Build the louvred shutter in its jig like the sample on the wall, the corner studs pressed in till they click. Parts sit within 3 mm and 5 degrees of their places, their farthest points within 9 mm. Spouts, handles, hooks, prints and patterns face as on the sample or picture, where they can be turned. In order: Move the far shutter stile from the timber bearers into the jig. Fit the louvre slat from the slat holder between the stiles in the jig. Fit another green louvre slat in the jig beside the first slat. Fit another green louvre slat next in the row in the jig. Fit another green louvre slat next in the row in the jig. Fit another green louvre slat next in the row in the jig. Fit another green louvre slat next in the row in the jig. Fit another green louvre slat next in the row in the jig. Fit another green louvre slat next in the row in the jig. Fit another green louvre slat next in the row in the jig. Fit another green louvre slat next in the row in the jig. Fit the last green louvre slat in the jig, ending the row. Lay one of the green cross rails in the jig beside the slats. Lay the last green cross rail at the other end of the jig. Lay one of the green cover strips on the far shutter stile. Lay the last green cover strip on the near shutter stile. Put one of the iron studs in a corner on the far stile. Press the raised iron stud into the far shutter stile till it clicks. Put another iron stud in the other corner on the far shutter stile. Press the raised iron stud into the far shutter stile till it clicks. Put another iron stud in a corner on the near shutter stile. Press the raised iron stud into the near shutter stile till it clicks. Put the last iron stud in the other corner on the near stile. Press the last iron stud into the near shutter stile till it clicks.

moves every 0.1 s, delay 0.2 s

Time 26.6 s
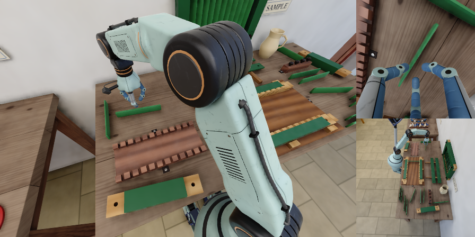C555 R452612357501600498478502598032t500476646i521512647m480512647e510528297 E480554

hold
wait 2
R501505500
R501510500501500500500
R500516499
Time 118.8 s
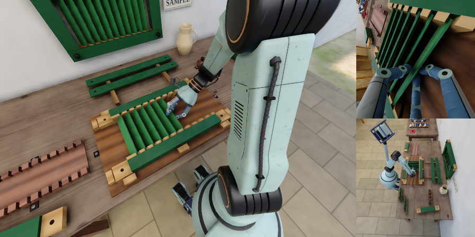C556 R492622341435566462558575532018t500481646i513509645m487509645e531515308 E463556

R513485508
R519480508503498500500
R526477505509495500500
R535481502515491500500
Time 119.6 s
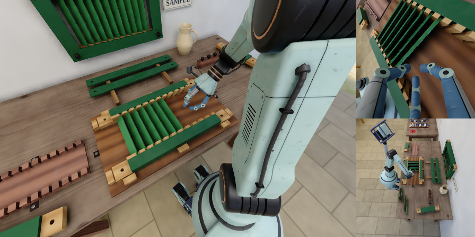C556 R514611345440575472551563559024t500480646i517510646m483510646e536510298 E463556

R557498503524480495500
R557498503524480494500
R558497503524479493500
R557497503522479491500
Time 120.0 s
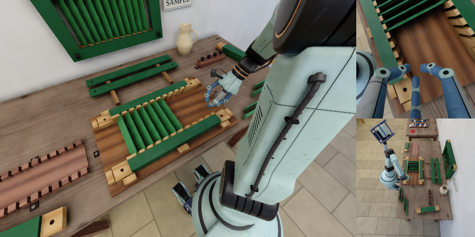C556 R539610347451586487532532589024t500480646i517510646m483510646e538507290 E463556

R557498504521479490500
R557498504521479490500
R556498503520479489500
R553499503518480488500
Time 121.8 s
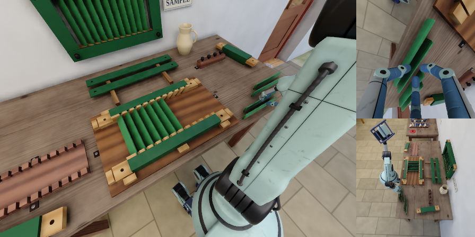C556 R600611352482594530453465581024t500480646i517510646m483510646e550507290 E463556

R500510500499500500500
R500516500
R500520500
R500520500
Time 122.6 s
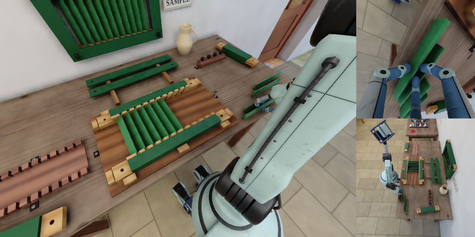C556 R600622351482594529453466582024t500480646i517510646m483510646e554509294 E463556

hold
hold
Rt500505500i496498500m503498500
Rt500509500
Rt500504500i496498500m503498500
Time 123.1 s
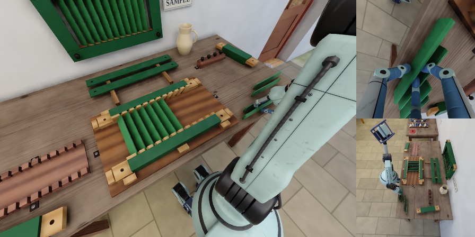C556 R600623352482594529453466582024t500480646i517510646m483510646e555510295 E463556

Rt500504500i496498500m504498500
Rt500499500i496497500m504498500
Rm504497500
Rt500503498i497498498m502498498
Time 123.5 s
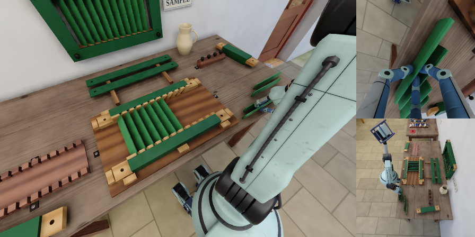C556 R600623352482594529453466582014t500485647i513508647m487508647e555510295 E463556

Rt500509496i491495494m507495495
Rt500514494i486492491m513492492
Rt500514494i487491492m513492492
Rt500513494i491491494m510493494
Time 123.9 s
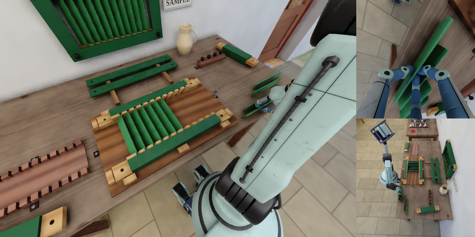C556 R600623352482594529453466582007t500486646i508506645m491506644e555510295 E463556

Rm508492494
R500499500
R500495500t500513493
R500490500
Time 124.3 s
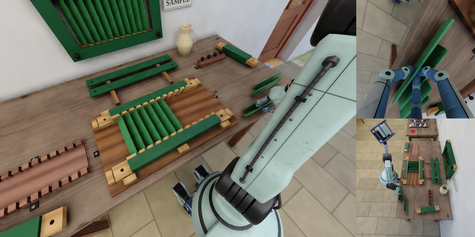C556 R600623352482594529453466582004t500487646i506506644m493506644e555510295 E463556

R500482500i492490493
R499474500
R498465500499501501500
R495460500498502502500i493490494m507492495
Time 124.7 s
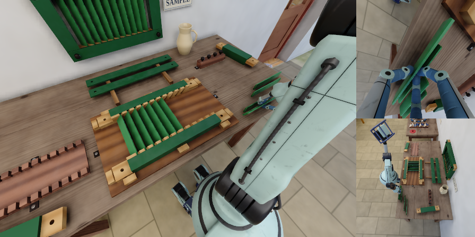C556 R600617352482594529453466582004t500487646i506506644m493506644e553509293 E463556

R482466500493508505500
R467475501488515509500
R457487503484519512500
R452496503481521513500i494489494m507491495
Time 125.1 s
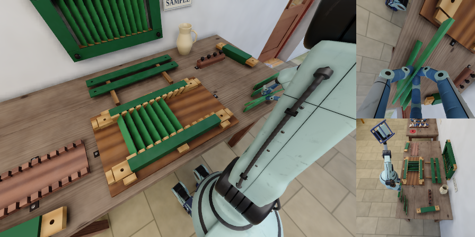C556 R595602352480595524463470588004t500487646i506506644m493506644e546506288 E463556

R451500502480521512500
R450501501480521511500
R449501502479522510500
R450501503478522509500
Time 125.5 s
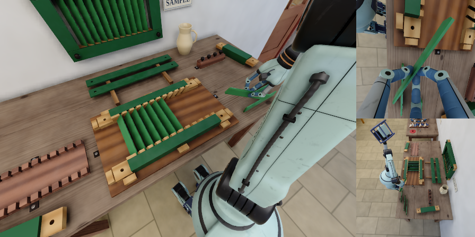C556 R574600352468595505496493600004t500487646i506505644m493505644e542506287 E463556

R451501503478521508500t500513494i490492493m510493493
R450502502477520507500
R449502502476520506500
R450501502475520504500
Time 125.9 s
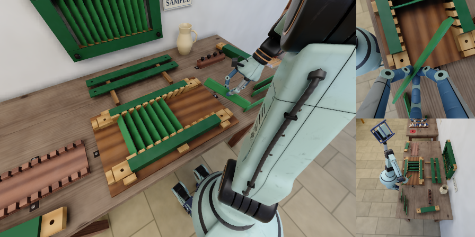C556 R551600353456589487527527592004t500487646i506506644m493506644e541507291 E463556

R450501502475519503500
R451502502475518503500
R454503501476516502500
R459505501479514501500
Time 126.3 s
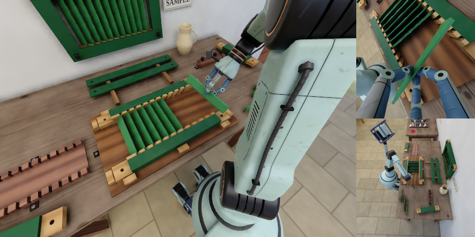C556 R529600353446578470548559565004t500487646i506506644m493506644e540510298 E463556

R466513499484510501500
R474522497489507501500
R483523496494504501500
R490520496
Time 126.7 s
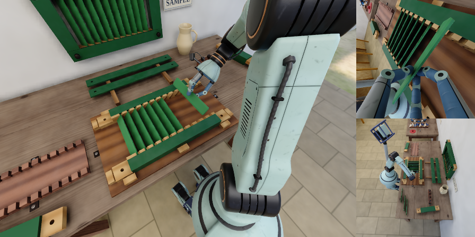C556 R513603353439568459557574536004t500487646i506506644m493506644e538514306 E463556

R495514497500501500500
R498509499
R499504499
hold
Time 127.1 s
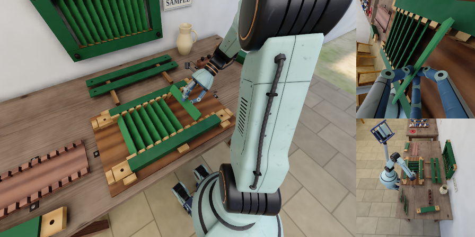C556 R509611351437566458558575532004t500487646i506506644m493506644e537516310 E463556

R500500500
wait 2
R499502498500499501500
R497504497500498501500
R496505497
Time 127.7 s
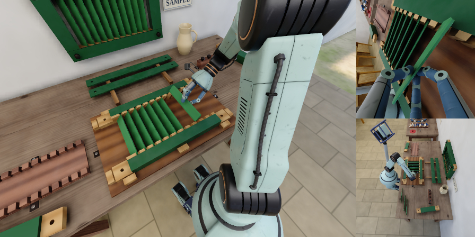C556 R509612351437566459558575532004t500487646i506506644m493506644e536516310 E463556

R496505498
R496504499
R496503500500501501500
R497502500501502501500
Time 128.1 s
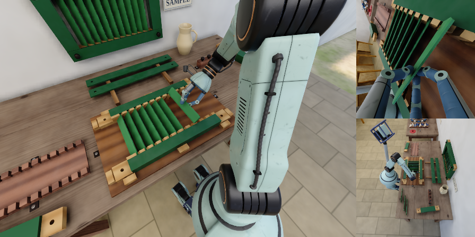C556 R507614350437565457557576533004t500487646i506506644m493506644e536517311 E463556

R498503498503503501500
R496504497
R495506496501501501500
R493509495
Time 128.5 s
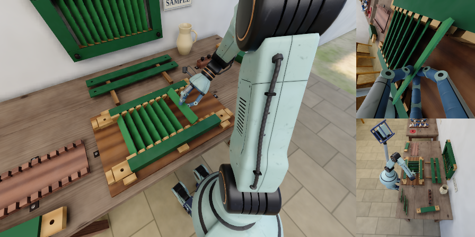C556 R506615350436565460556576533004t500487646i506506644m494506644e536516310 E463556

R492510494
R491511494
R491510495
R493508496
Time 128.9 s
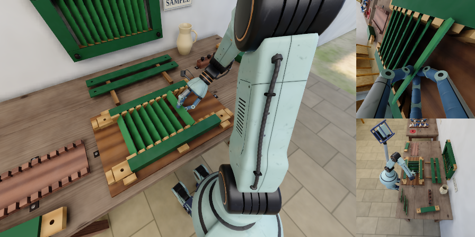C556 R503618348435565461556576533004t500487646i506506644m494506644e535516310 E463556

R495506497
hold
hold
R500500500
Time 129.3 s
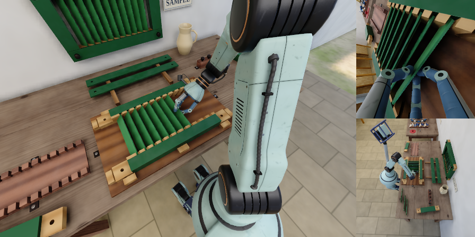C556 R499622346435565461556576533004t500487646i506506644m494506644e534517311 E463556

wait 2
Rt500506497i495496497m505496497
Rt500501500i499500500m501500500
Rt500498500i502501500m498501500
Rt500496500i504502500m496502500
Rt500490499i511505500m491504500
Rt500490499i513505501m489504501
Rt500494500i510504502m491503502
Ri505501502m494502502
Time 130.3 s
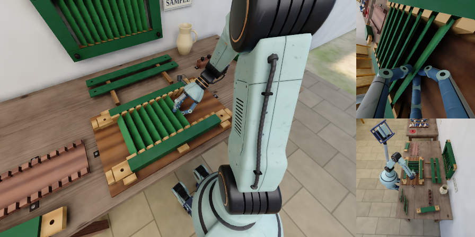C556 R499622346435565461556576533014t500482647i510509645m490508644e534517311 E463556

R502498501i502500501
R505495502
R509490505
R513485508
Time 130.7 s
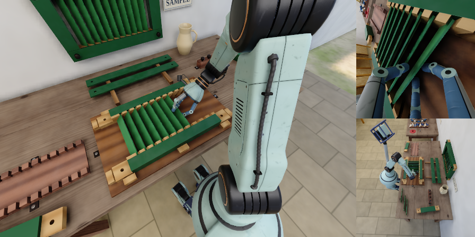C556 R500622346435565461556576533031t500476647i520512647m481512646e534517311 E463556

R519480508503498499500m499500500
R528478507509493499500
R539481506515487498500
R551489508520483497500
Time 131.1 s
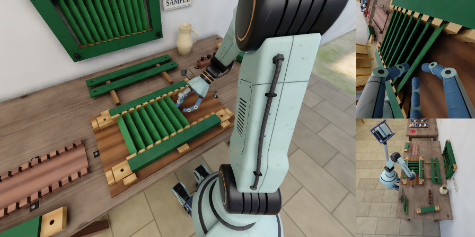C556 R505616349435566462556575535031t500476647i520512647m480512646e536515309 E463556

R558495509522480496500
R561497509522477495500
R561498509521476495500
R561497509520475494500
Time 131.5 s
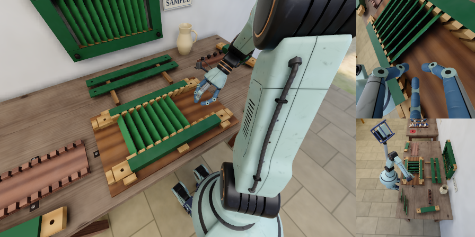C556 R527610352447578469546558567031t500476647i520512647m479512646e539512303 E463556

R562497509519474492500
R561497509517474492500
R562498510516473491500
R562498510515472490500
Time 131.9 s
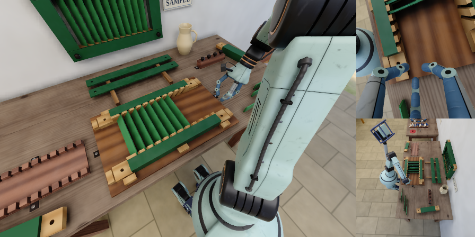C556 R554609356464591478520531593032t500476647i520512647m479512646e543511301 E463556

R559498509513473490500
R553498508511475490500
R547498507509478490500
R541499506507481491500
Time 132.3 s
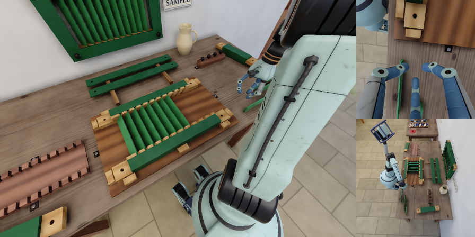C556 R581608360482598488483509598032t500476647i520512647m479512646e548511301 E463556

R532502505505485493500
R525506504504488495500
R516508503503492496500
R508508502
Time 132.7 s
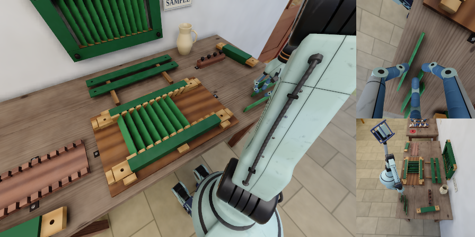C556 R600608362496600496457502590032t500476647i520512647m479512646e552512302 E463556

R502506500501499499500
R500503500
hold
hold
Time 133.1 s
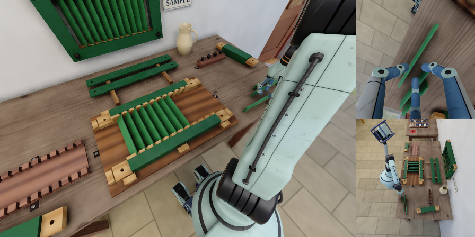C556 R604611363500600499450501587032t500476647i520512647m479512646e553512303 E463556

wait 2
R500504500
R501510499
R501516499
R500519499
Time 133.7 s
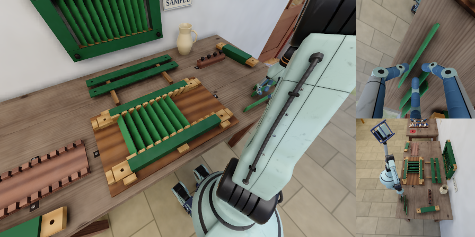C556 R604612363500600499450501587032t500476647i520512647m479512646e553513303 E463556

R500519500
R500517500
R500513500
R500508500
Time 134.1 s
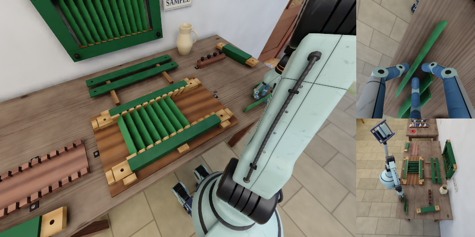C556 R605620363500600499450501587032t500476647i520512647m479512646e555514305 E463556

R500504500
hold
hold
Rt500506500i495497500m505497500
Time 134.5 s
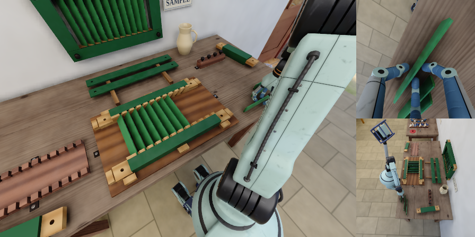C556 R605624363500600499450501587032t500476647i520512647m479512646e556515307 E463556

Rt500512500i490494500m510494500
Rt500512500i490494500m510494500
Rt500503498i496498498m504498498
Rt500506496i491495495m509495495
Rt500511494i487492492m513492492
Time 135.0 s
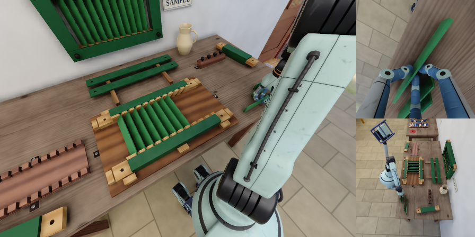C556 R605623363500600499450501587013t500486647i512507647m487507647e556515307 E463556

Rt500513494i487491492m513492492
R500496500i491492494m509492494
R500490500t500512494i493492495m507492495
R500482500i493491495
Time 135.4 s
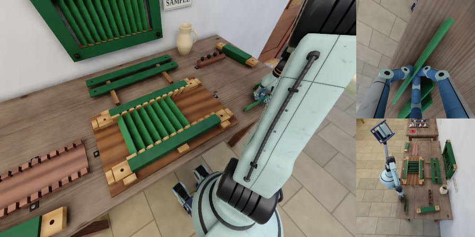C556 R604623363500600499450501587004t500487645i506506644m493506644e556515307 E463556

R499475500500501501500m506491495
R494467499499503502500
R487463499497507503500i494490495
R472475498494515506500
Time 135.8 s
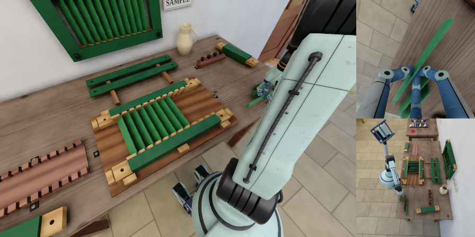C556 R604614363499600499451500587004t500487645i506506644m493506644e554513304 E463556

R458489498491523509500
R451497498489526510500i495490495m505491496
R450500498488526510500
R449501497486526509500
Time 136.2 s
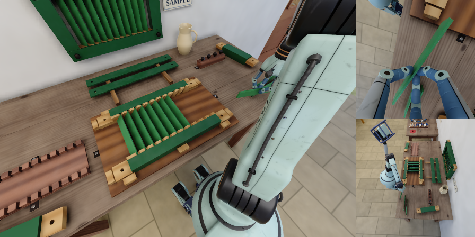C556 R590605362488599491475506597004t500487646i507505644m493505644e550511301 E463556

R449501497485527508500
R450502498484526507500m504490496
R450502498483525507500
R449501498482525507500i496489495
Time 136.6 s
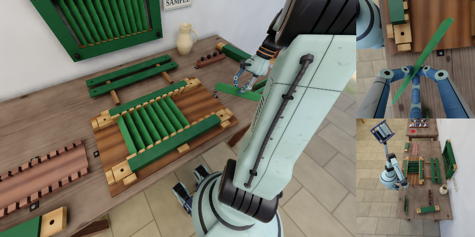C556 R567605360471593479512526596004t500487646i507505644m493505644e547512303 E463556

R449501497481524506500
R450502497480523504500
R452502497479521503500
R456502497480519503500t500514493i497490496m503490496
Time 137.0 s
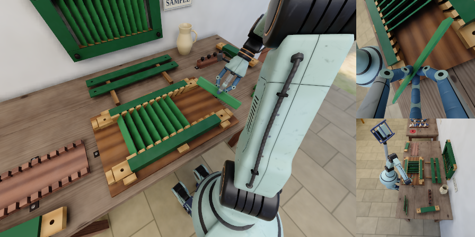C556 R545605359454583468541552575004t500486646i507505644m493505644e544514306 E463556

R460502498482517503500
R465506497485514502500
R470510496488510501500i498489496m502490496
R478512495493507501500
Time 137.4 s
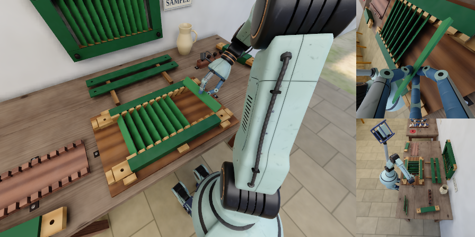C556 R526605358442571460555571544005t500486646i507505644m493505644e542516311 E463556

R485513495497504501500
R492511495t500512494i489493493m510494493
R496507497
R498503499
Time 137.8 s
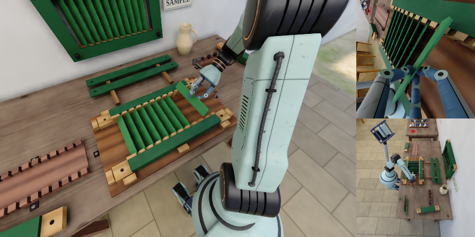C556 R517610356438566458558575532005t500486646i507505644m493505644e540518313 E463556

hold
hold
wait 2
R499503498500500501500
R498505497
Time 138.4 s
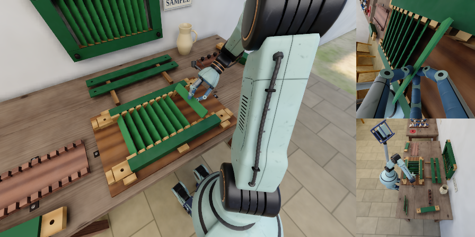C556 R516611356437566459558575533004t500487646i506505644m494505644e539518313 E463556

R497505497
R496505498
R496504500
R496503501500501501500
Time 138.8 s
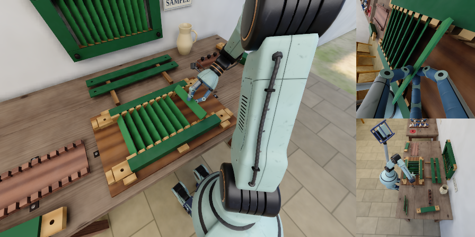C556 R515613354437566459557575533004t500487646i506505644m494505644e539518313 E463556

R497502499501502501500
R498502497503503501500
R497504496
R495507495501501501500
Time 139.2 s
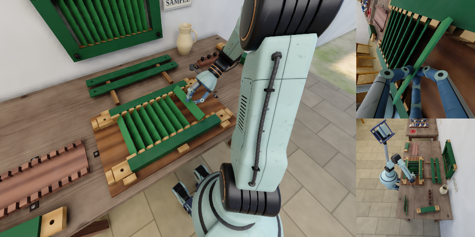C556 R513615354435565461557576532004t500487646i506505644m494506644e539518314 E463556

R493509495
R492510495
R491511495
R491510495
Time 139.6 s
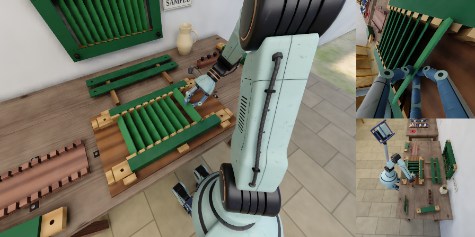C556 R511618352434565463557576533004t500487646i506505644m494505644e538518313 E463556

R493508496
R496506497
R498503498
hold
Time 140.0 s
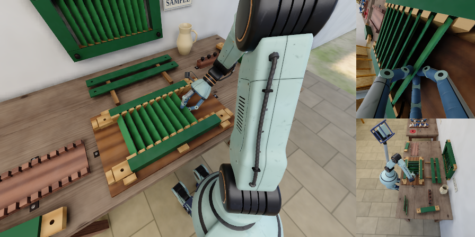C556 R507622350434565463557576533004t500487646i506505644m494505644e537518314 E463556

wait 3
Rt500506497i495496497m505496497
Rt500499500i499500500m501500500
Rt500498500i502501500m498501500
Rt500496500i504502500m496502500
Rt500494500i507503501m493503501
Ri509504501m492503501
Ri507503502m493503502
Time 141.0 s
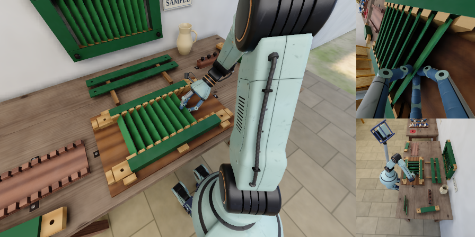C556 R507622350434565463557576533009t500484646i508507644m492507644e537518314 E463556

Ri505502501
R502498501m497501501
R504495503
R508491505
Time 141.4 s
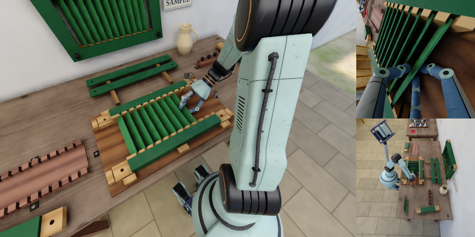C556 R507622350434565463557576533024t500479646i516510646m484510646e537518314 E463556

R513485508
R520480510499502498500
R526478512497505494500
R536481515495510489500
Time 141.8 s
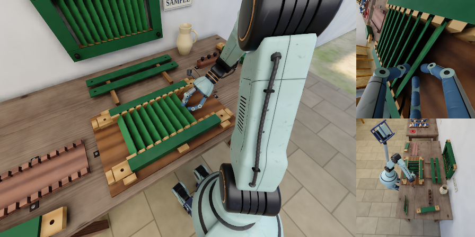C556 R511618352434566463557576533025t500479646i518511646m483510646e538518313 E463556

R547489519494513485500
R554496522494515483500
R557498524494517482500
R557497524494518483500
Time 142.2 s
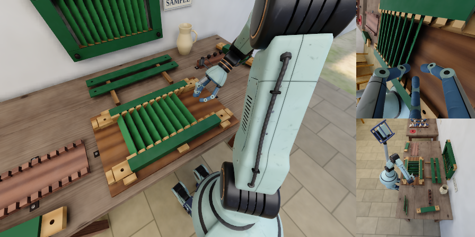C556 R527611359440573467571568519025t500479646i518511646m482510646e542516311 E463556

R556497524495518483500
R557498525496519483500
R557498524497519484500
R557498524497519484500
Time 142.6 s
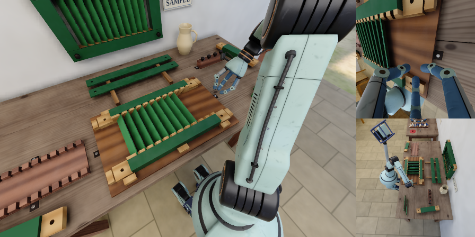C556 R552609369452584474588548492026t500479646i518511646m482510646e549519314 E463556

R557498524498520485500
R557498525500521485500
R557498524500521485500
R557498524501521486500
